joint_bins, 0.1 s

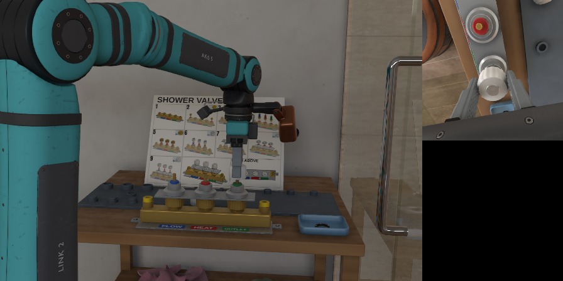R joints 39 -1 104 0 78 64, 511 -364 137, 0 0 -100, 97 -23 0, 40. Camera -603 -155 421, 97 -13 -19, -13 -99 1

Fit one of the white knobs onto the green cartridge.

128 128 130 128 126 128 63
